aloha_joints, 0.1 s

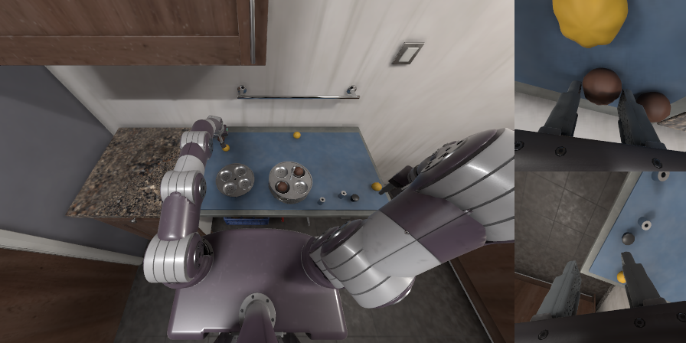R joints 54 -14 37 105 0 46 -1, 242 -440 1133, 5 -7 -100, 81 59 0, 50. L joints 1 77 7 41 -11 26 20, 730 218 911, 49 10 -87, -20 98 -1, 45. Torso joints 788. Base. Head 0 57. Camera 12 -1 1650, 54 0 -84, 0 -100 0
[0.014, 1.336, 0.126, 0.710, -0.200, 0.459, 0.346, 0.48, 0.949, -0.247, 0.651, 1.837, 0.001, 0.810, -0.011, 0.53, 0.788, 0.000, 0.000, 0.000, 0.002, 1.002]

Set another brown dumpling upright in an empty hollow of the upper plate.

[0.014, 1.339, 0.124, 0.707, -0.200, 0.463, 0.346, 0.42, 0.949, -0.247, 0.651, 1.837, 0.001, 0.810, -0.011, 0.53, 0.788, 0.000, 0.000, 0.000, 0.005, 1.002]
